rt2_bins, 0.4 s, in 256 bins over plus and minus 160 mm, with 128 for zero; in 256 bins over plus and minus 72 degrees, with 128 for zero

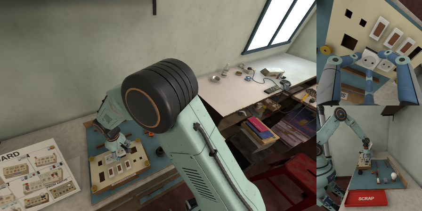R 402 259 98, 0 0 -100, -7 100 0, 46, tips 0 -28 145, 28 15 146, -28 16 146. Base. Camera 50 180 732, 67 -26 -70, -36 -93 0

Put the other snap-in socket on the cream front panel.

0 129 128 125 130 129 127 200 128 128 128 128 128 128 128 128 128 128 128 128
